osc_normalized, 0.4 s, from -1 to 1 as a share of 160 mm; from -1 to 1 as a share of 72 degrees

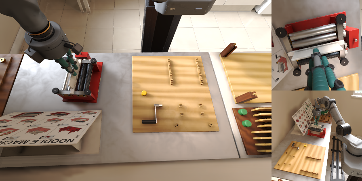R 470 -485 156, 0 -1 -100, -90 -44 0, 20. Base. Camera 763 -239 632, -37 3 -93, 4 100 2

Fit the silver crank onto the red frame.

[0.131, 0.246, 0.015, 0.004, 0.023, 0.289, 0.74, 0.000, 0.000, 0.000]
